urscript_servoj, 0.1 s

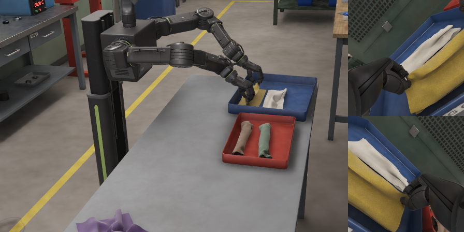R joints 99 12 -117 91 46 -65 102, 601 9 875, 18 -1 -98, 98 -5 18, 0, tips 14 36 102, 17 49 104, 3 48 104, -11 45 102, -24 46 92. L joints 96 50 -114 103 39 -48 78, 606 210 871, 18 -1 -98, -98 5 -18, 0, tips 13 -38 102, 18 -50 105, 3 -47 104, -11 -46 102, -23 -48 92. Torso joints 659. Base. Camera 953 -2002 1757, -30 85 -43, 95 31 -5
servoj([1.7246, 0.2046, -2.0449, 1.5870, 0.8060, -1.1270, 1.7761]) # right
rq_move(255) # right
set_thumb([0.014, 0.036, 0.102]) # right
set_index([0.017, 0.049, 0.104]) # right
set_middle([0.003, 0.048, 0.104]) # right
set_ring([-0.011, 0.045, 0.102]) # right
set_little([-0.024, 0.046, 0.092]) # right
servoj([1.6738, 0.8711, -1.9920, 1.8046, 0.6831, -0.8299, 1.3532]) # left
rq_move(255) # left
set_thumb([0.013, -0.038, 0.102]) # left
set_index([0.018, -0.050, 0.105]) # left
set_middle([0.003, -0.047, 0.104]) # left
set_ring([-0.011, -0.046, 0.102]) # left
set_little([-0.023, -0.048, 0.092]) # left
set_torso([0.659])
set_base([0.000, 0.000, 0.0000])

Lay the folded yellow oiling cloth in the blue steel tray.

servoj([1.6818, 0.1936, -2.0647, 1.5525, 0.6927, -1.1166, 1.8299]) # right
set_thumb([0.014, 0.044, 0.099]) # right
set_index([0.017, 0.043, 0.102]) # right
set_middle([0.003, 0.046, 0.104]) # right
set_ring([-0.011, 0.045, 0.103]) # right
set_little([-0.023, 0.046, 0.092]) # right
servoj([1.6097, 0.8646, -1.9696, 1.7816, 0.5307, -0.8055, 1.4420]) # left
set_thumb([0.014, -0.044, 0.099]) # left
set_index([0.017, -0.044, 0.103]) # left
